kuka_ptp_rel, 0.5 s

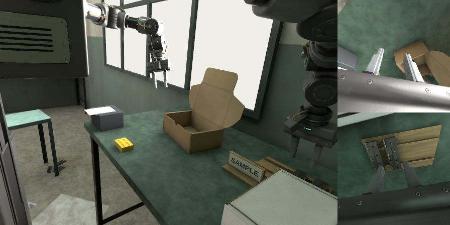R joints 85 28 -108 62 -61 2 114, 666 -312 92, 17 4 -98, -20 98 0, 41. L joints 89 54 -98 98 -68 13 4, 512 329 171, -1 -34 -94, 76 -62 22, 44. Torso joints 800. Base. Camera 95 -570 372, 44 84 -33, 89 -45 6

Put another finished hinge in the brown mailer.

R: PTP_REL {A1 -1.44, A2 -0.85, A3 -0.03, A4 -2.26, A5 1.07, A6 0.03, A7 -0.69}
L: PTP_REL {A1 -0.03, A2 -0.07, A3 -0.03, A4 -0.18, A5 0.01, A6 0.05, A7 -0.10}
